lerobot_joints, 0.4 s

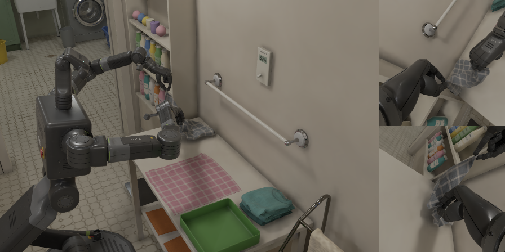R joints 91 10 -88 84 55 -46 13, 582 131 836, 35 3 -94, 39 91 17, 0, tips 16 43 122, 21 57 125, 4 55 124, -12 52 122, -28 53 109. L joints 103 60 -76 94 88 -61 3, 600 273 981, 15 -5 -99, -84 52 -16, 0, tips 15 -40 123, 16 -54 124, 6 -45 63, -10 -43 56, -22 -42 51. Torso joints 183. Base. Camera -90 -1461 1841, 37 78 -50, 90 -44 -2
{"right_j1.pos": 91.4, "right_j2.pos": 10.2, "right_j3.pos": -87.8, "right_j4.pos": 83.9, "right_j5.pos": 55.3, "right_j6.pos": -46.3, "right_j7.pos": 12.8, "right_grip.pos": 0, "right_thumb_x.pos": 16.3, "right_thumb_y.pos": 42.8, "right_thumb_z.pos": 122.2, "right_index_x.pos": 20.6, "right_index_y.pos": 56.8, "right_index_z.pos": 125.0, "right_middle_x.pos": 4.5, "right_middle_y.pos": 55.3, "right_middle_z.pos": 124.4, "right_ring_x.pos": -12.4, "right_ring_y.pos": 51.8, "right_ring_z.pos": 121.7, "right_little_x.pos": -28.0, "right_little_y.pos": 53.3, "right_little_z.pos": 109.1, "left_j1.pos": 102.9, "left_j2.pos": 59.6, "left_j3.pos": -75.9, "left_j4.pos": 93.5, "left_j5.pos": 88.4, "left_j6.pos": -61.1, "left_j7.pos": 2.8, "left_grip.pos": 0, "left_thumb_x.pos": 15.3, "left_thumb_y.pos": -40.0, "left_thumb_z.pos": 123.0, "left_index_x.pos": 16.4, "left_index_y.pos": -54.3, "left_index_z.pos": 124.2, "left_middle_x.pos": 6.4, "left_middle_y.pos": -45.4, "left_middle_z.pos": 62.7, "left_ring_x.pos": -9.6, "left_ring_y.pos": -42.7, "left_ring_z.pos": 55.9, "left_little_x.pos": -21.7, "left_little_y.pos": -41.7, "left_little_z.pos": 50.9, "t1.pos": 182.8, "forward.pos": 0.0, "left.pos": 0.0, "turn_left.pos": 0.0}

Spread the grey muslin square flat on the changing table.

{"right_j1.pos": 95.5, "right_j2.pos": 17.8, "right_j3.pos": -86.2, "right_j4.pos": 90.7, "right_j5.pos": 59.2, "right_j6.pos": -48.7, "right_j7.pos": 11.3, "right_grip.pos": 0, "right_thumb_x.pos": 16.2, "right_thumb_y.pos": 49.5, "right_thumb_z.pos": 119.9, "right_index_x.pos": 20.4, "right_index_y.pos": 49.6, "right_index_z.pos": 122.5, "right_middle_x.pos": 4.7, "right_middle_y.pos": 52.6, "right_middle_z.pos": 123.2, "right_ring_x.pos": -12.4, "right_ring_y.pos": 51.8, "right_ring_z.pos": 121.7, "right_little_x.pos": -28.0, "right_little_y.pos": 53.3, "right_little_z.pos": 109.1, "left_j1.pos": 103.7, "left_j2.pos": 59.8, "left_j3.pos": -76.4, "left_j4.pos": 95.5, "left_j5.pos": 84.0, "left_j6.pos": -61.0, "left_j7.pos": 7.9, "left_grip.pos": 0, "left_thumb_x.pos": 18.5, "left_thumb_y.pos": -65.6, "left_thumb_z.pos": 110.7, "left_index_x.pos": 21.3, "left_index_y.pos": -28.8, "left_index_z.pos": 110.7, "left_middle_x.pos": 6.4, "left_middle_y.pos": -45.4, "left_middle_z.pos": 62.5, "left_ring_x.pos": -9.7, "left_ring_y.pos": -43.0, "left_ring_z.pos": 55.8, "left_little_x.pos": -21.3, "left_little_y.pos": -41.7, "left_little_z.pos": 50.9, "t1.pos": 182.8, "forward.pos": 0.0, "left.pos": 0.3, "turn_left.pos": 0.0}
